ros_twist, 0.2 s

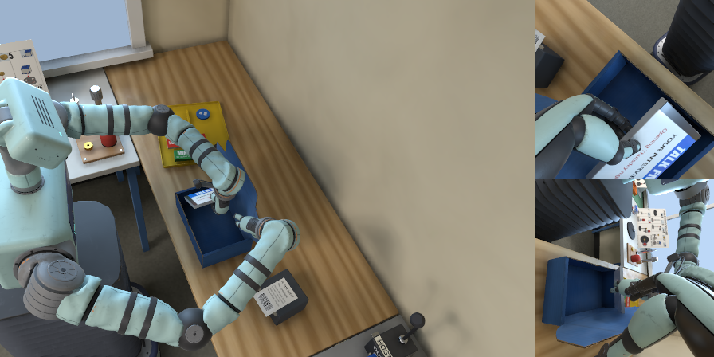R 543 -118 274, 34 33 -88, -70 72 0, 81, tips 13 -10 103, 18 89 104, 3 90 105. L 474 62 179, -11 73 -67, -9 66 74, 5, tips 14 -32 104, 18 -50 105, 3 -50 104. Base. Camera 258 -706 1376, 27 54 -80, 95 -30 12

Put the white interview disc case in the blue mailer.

right_twist: {linear: {x: 0.000, y: -0.002, z: 0.000}, angular: {x: 0.00, y: 0.00, z: 0.00}}
right_gripper: {position: 0.081}
right_thumb: {thumb_x: 0.000, thumb_y: 0.000, thumb_z: 0.000}
right_index: {index_x: 0.000, index_y: 0.000, index_z: 0.000}
right_middle: {middle_x: 0.000, middle_y: 0.000, middle_z: 0.000}
left_twist: {linear: {x: 0.006, y: -0.002, z: -0.066}, angular: {x: -0.02, y: 0.00, z: 0.00}}
left_gripper: {position: 0.000}
left_thumb: {thumb_x: 0.000, thumb_y: 0.000, thumb_z: 0.000}
left_index: {index_x: 0.000, index_y: 0.000, index_z: 0.000}
left_middle: {middle_x: 0.000, middle_y: 0.000, middle_z: 0.000}
cmd_vel: {linear: {x: 0.000, y: 0.000}, angular: {z: 0.00}}
